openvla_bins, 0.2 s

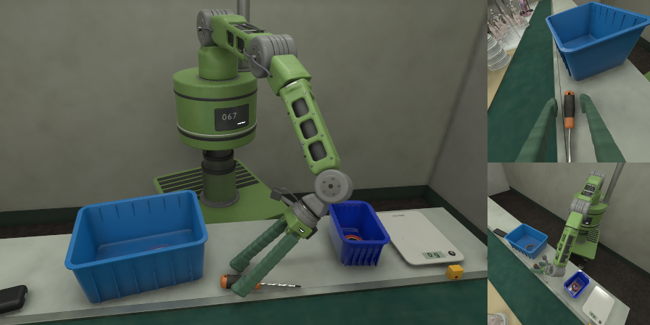R -8 281 775, -66 71 24, -8 -39 92, 62. Camera 1407, 1 -88 -48

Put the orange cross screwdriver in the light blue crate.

127 131 129 128 128 128 114
